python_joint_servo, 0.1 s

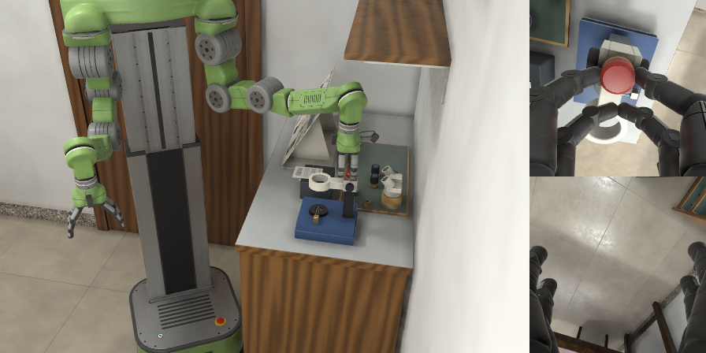R joints 14 -37 67 88 109 161 5, 373 -267 124, 0 0 -100, 0 100 0, 126, tips 18 -74 147, 18 74 147, -18 74 147, -18 -74 147. L joints 37 7 85 18 125 141 -110, 474 490 222, 0 0 -100, 95 -32 0, 26, tips 19 20 147, 18 -21 146, -18 -6 142, -18 7 142. Torso joints 845. Base. Camera 1801 -172 1155, -80 24 -54, 30 95 -1
right.servo_j([0.238, -0.652, 1.161, 1.537, 1.898, 2.806, 0.088])
right.gripper.move(0.126)
right.move_thumb(0.018, -0.074, 0.147)
right.move_index(0.018, 0.074, 0.147)
right.move_middle(-0.018, 0.074, 0.147)
right.move_ring(-0.018, -0.074, 0.147)
left.servo_j([0.639, 0.120, 1.479, 0.319, 2.182, 2.465, -1.923])
left.gripper.move(0.026)
left.move_thumb(0.019, 0.020, 0.147)
left.move_index(0.018, -0.021, 0.146)
left.move_middle(-0.018, -0.006, 0.142)
left.move_ring(-0.018, 0.007, 0.142)
torso.move(0.845)
base.move(0.000, 0.000, 0.000)

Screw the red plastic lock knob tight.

left.servo_j([0.638, 0.119, 1.480, 0.318, 2.182, 2.466, -1.921])
left.move_thumb(0.019, 0.022, 0.146)
left.move_index(0.018, -0.022, 0.146)
left.move_middle(-0.018, -0.007, 0.142)
left.move_ring(-0.018, 0.009, 0.142)
